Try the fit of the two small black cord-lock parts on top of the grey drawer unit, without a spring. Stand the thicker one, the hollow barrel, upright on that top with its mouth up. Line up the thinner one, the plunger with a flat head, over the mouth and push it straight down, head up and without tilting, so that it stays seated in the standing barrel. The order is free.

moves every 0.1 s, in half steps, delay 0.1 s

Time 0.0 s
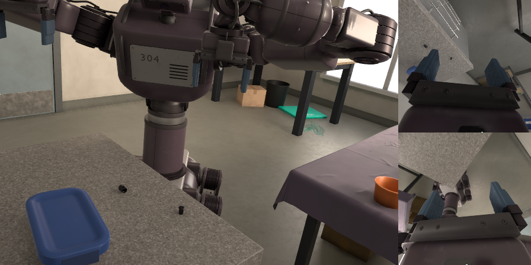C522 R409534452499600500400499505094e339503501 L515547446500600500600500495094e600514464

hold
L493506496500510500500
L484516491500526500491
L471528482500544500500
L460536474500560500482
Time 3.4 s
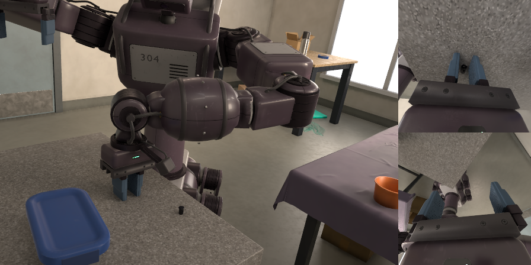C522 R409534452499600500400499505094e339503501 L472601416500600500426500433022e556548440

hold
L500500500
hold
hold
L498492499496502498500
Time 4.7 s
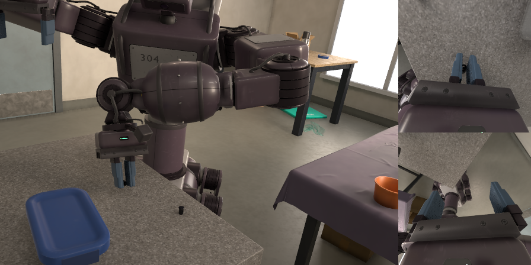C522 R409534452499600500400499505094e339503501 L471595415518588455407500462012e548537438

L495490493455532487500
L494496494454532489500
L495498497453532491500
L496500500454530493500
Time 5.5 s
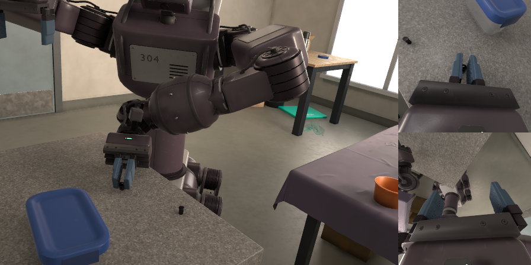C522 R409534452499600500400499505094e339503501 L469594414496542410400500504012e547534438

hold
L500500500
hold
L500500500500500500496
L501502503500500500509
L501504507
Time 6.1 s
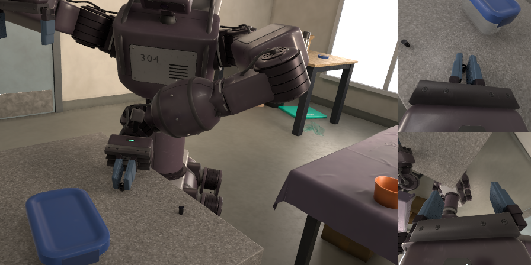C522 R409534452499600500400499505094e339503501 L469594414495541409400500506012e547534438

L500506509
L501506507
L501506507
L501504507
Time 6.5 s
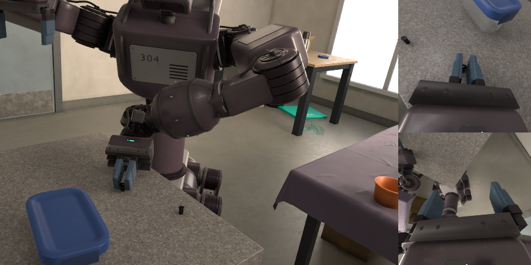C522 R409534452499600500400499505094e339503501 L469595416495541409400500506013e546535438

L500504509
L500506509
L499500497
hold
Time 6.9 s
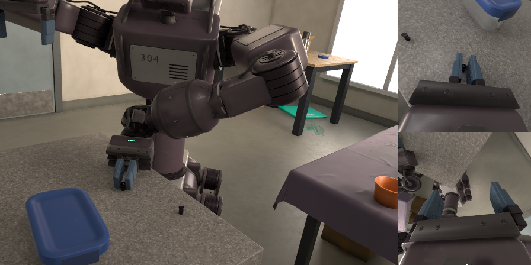C522 R409534452499600500400499505094e339503501 L469596417495540409400500506013e546536438

hold
hold
hold
hold
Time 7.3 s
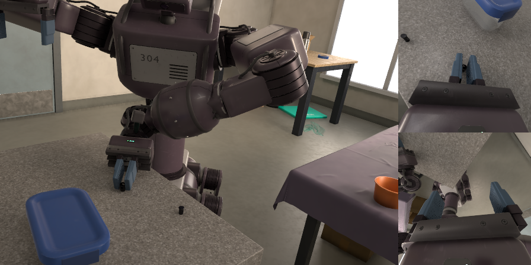C522 R409534452499600500400499505094e339503501 L469596417495541409400500506013e546536438

L501504503
L502506505
L501506507
L500506509500500500515
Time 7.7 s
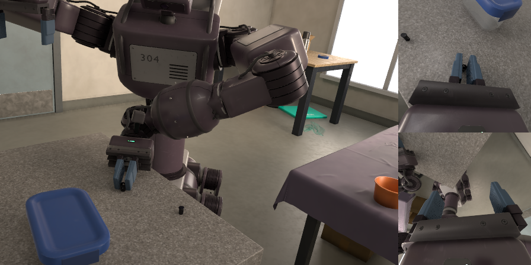C522 R409534452499600500400499505094e339503501 L469596417495540409400500505013e546536438

L501506507
hold
hold
hold
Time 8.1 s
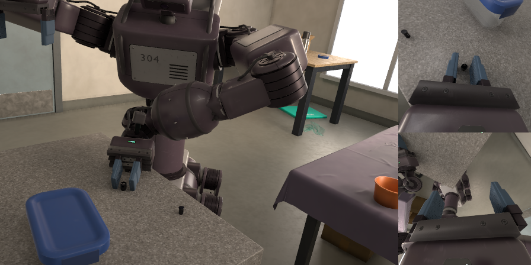C522 R409534452499600500400499505094e339503501 L469597418495540409400500505028e546537438

hold
L501488498
L506476497503500499500
L514472494514496499500
L524476490528494499500
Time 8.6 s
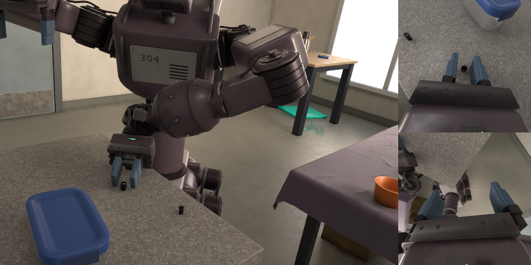C522 R409534452499600500400499505094e339503501 L470594418495542410400500505028e549534438

L541480483543490500500
L555484477557486499500
L563488475565484501500
L565492476568484505500
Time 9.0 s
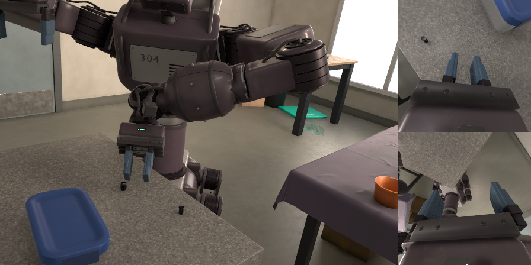C522 R409534452499600500400499505094e339503501 L480589414503571430400501497028e563526442

L569496478570484506500
L569500478569486507500e555488520
L560508482562486511500
L549516485555488511500
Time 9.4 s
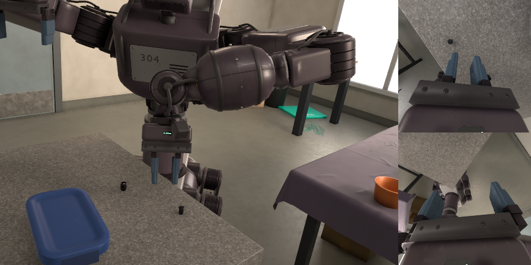C522 R409534452499600500400499505094e339503501 L495589408504596474401500485028e575524446

L532524492540492506500
L515526497523494503500
L504516502511498501500
L502506501
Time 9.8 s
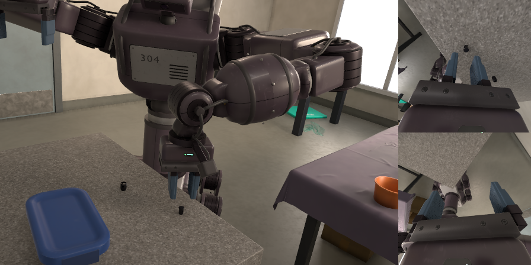C522 R409534452499600500400499505094e339503501 L501594407500600500402500479028e577529446

hold
hold
hold
L498512499500498500497
L496522498500498500494
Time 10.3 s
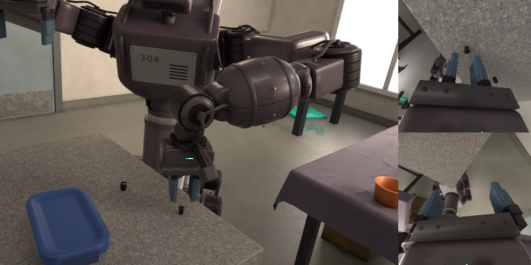C522 R409534452499600500400499505094e339503501 L501594407500600500402500480028e576529446

L496522498500500500500
L499516497
hold
hold
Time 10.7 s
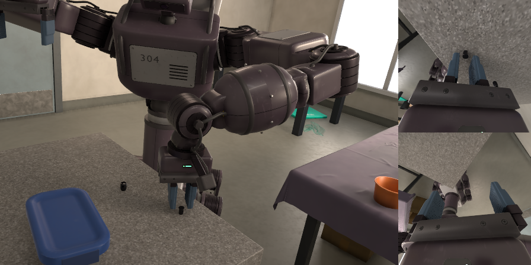C522 R409534452499600500400499505094e339503501 L500598407500600500402500479022e576531446

L499500502500500500478
hold
hold
hold
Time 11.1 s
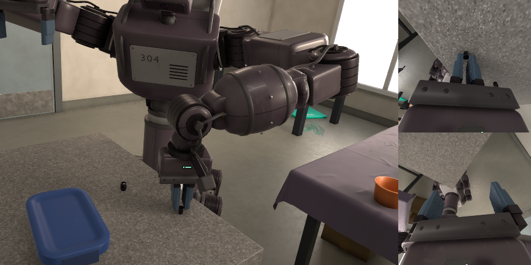C522 R409534452499600500400499505094e339503501 L500598407500600500402500479010e576531446

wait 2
L500488500500504500500
L499474502500512500500
L494462506500524500500e499476502
L485458510500538500500e493474501
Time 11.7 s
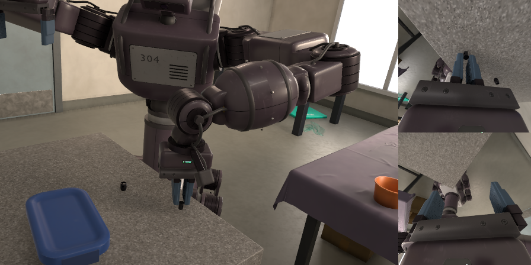C522 R409534452499600500400499505094e339503501 L500594407500600500401500489010e576529446

L469464520500550500500e484480496
L455474528500556500500
L447486531500560500500
L445494532500560500500
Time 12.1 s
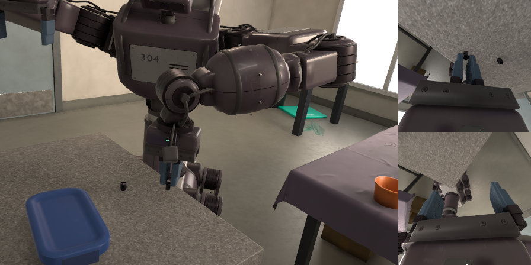C522 R409534452499600500400499505094e339503501 L491587413500600500404500530010e571526444

L444500533500560500500
L445500532500558500500e457500486
L446504528500556500500e456500488
L450508525500554500500e458504489
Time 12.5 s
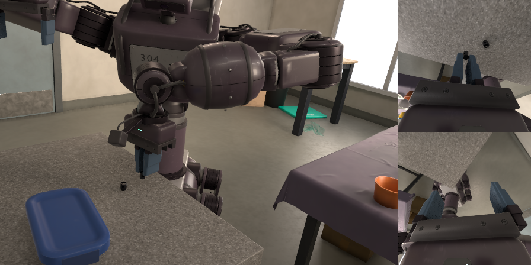C522 R409534452499600500400499505094e339503501 L479588419500600500427500568010e562527441

L462512520500544500500
L475518514500532500500
L486520506502520501500
L494516503500510500500
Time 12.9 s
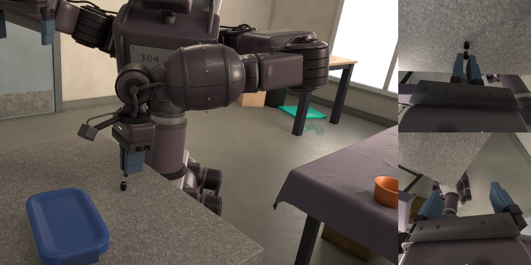C522 R409534452499600500400499505094e339503501 L472591423500600500447500585010e557529440

L497508501
L500504500500500500500
hold
hold
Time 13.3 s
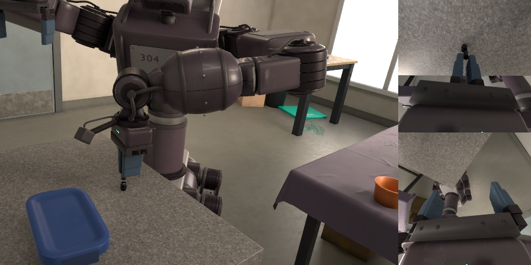C522 R409534452499600500400499505094e339503501 L472592423500600500448500585010e556530440

hold
hold
L501502498
L500506496
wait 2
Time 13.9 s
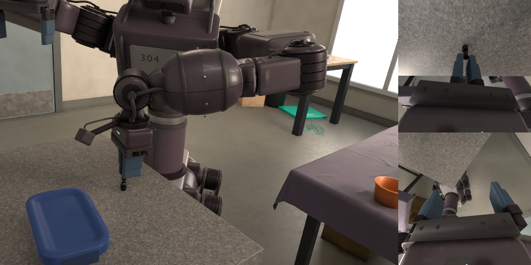C522 R409534452499600500400499505094e339503501 L472593422500600500448500585010e556530440

L500500500
hold
hold
L500504500
L500504500
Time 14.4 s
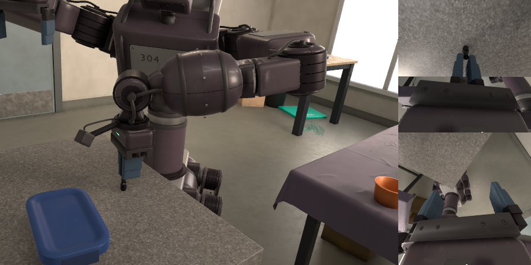C522 R409534452499600500400499505094e339503501 L472593422500600500448500585010e556530440

L500504500
L500504500
L500506500
L500506500
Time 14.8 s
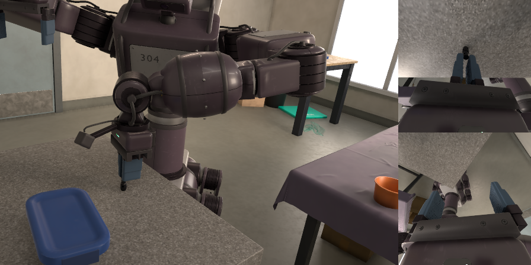C522 R409534452499600500400499505094e339503501 L472594422500600500448500585010e556531440

hold
hold
L500500500
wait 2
L500504500
L500508500
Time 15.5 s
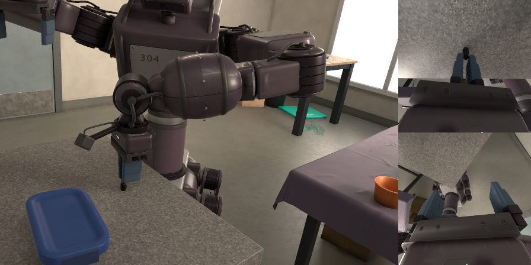C522 R409534452499600500400499505094e339503501 L472595422500600500448500585010e556532440

L500510500
L500514500
L501520498
L500524500
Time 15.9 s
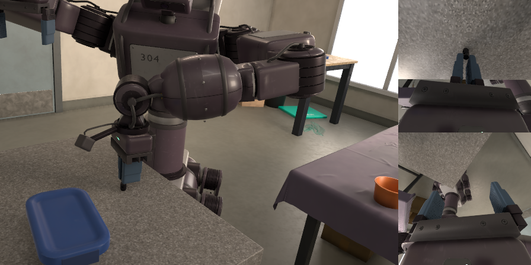C522 R409534452499600500400499505094e339503501 L472597422500600500448500585010e556533440

L500516500
L502518501
hold
hold
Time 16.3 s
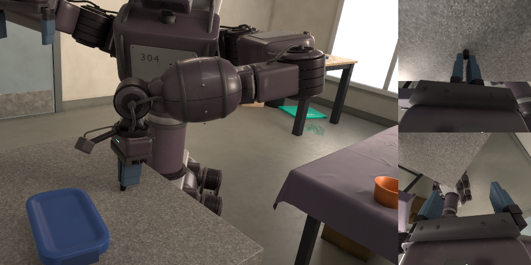C522 R409534452499600500400499505094e339503501 L472597422499600499448500585010e556533440

hold
hold
hold
L502512501
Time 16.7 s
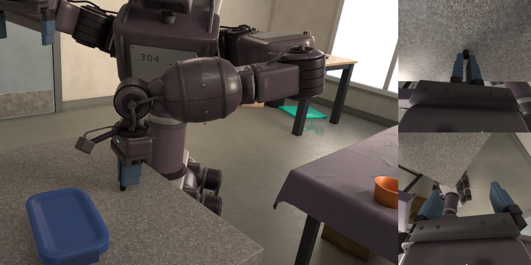C522 R409534452499600500400499505094e339503501 L472597422499600499448500585010e556533440

L502508501
L502504501
L502502501501500498516
hold
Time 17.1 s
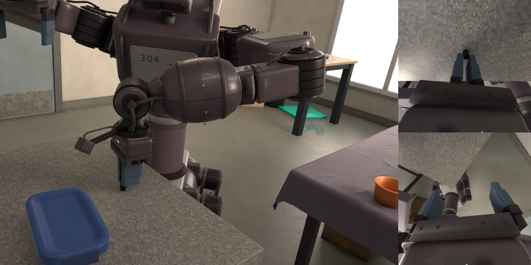C522 R409534452499600500400499505094e339503501 L472597422500600500448500585010e556533439

hold
hold
L500498500
L500488500
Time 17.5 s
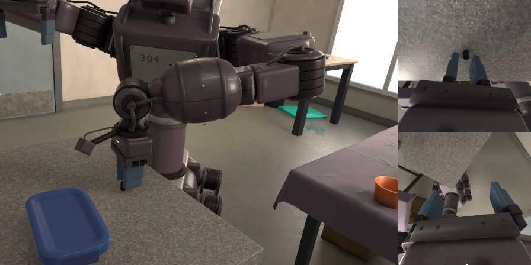C522 R409534452499600500400499505094e339503501 L472597422500600500448500585026e556533439

L500474500500500500517
L500460500e501472503
L499448502500500500520e503466504
L500430504e504460505
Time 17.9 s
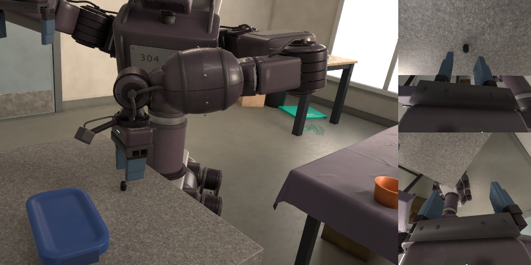C522 R409534452499600500400499505094e339503501 L472589422500600499448500585057e557528440

L500416509502500501520e506456506
L500416513e506454506
L501424519500500500520
L501440519
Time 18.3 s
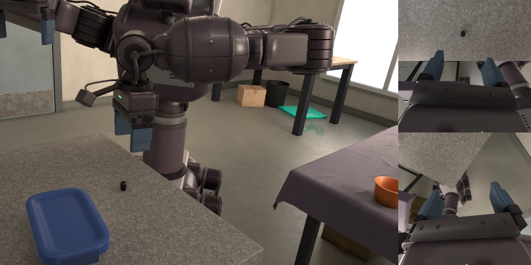C522 R409534452499600500400499505094e339503501 L472571425500600500448500585091e558518441

L500456516
L500478509
L501494503
hold
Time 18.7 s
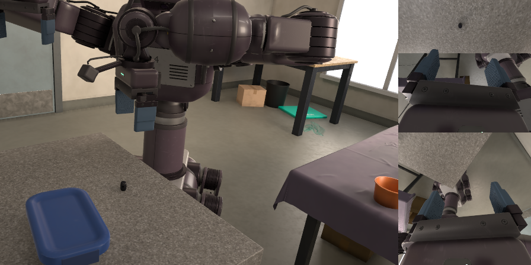C522 R409534452499600500400499505094e339503501 L472565427500600500448500585094e559515442

hold
hold
hold
hold
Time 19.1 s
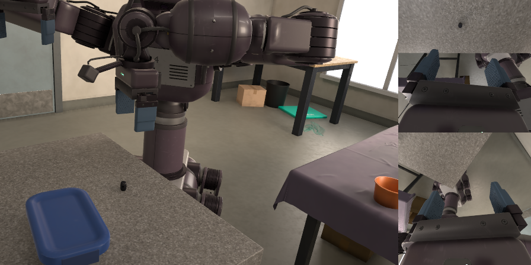C522 R409534452499600500400499505094e339503501 L472565427500600500448500585094e559515442

hold
hold
hold
hold
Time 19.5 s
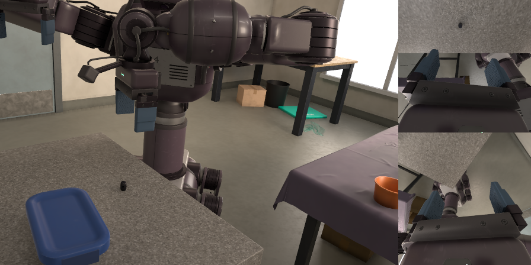C522 R409534452499600500400499505094e339503501 L473565427500600500448500585094e559515442

done
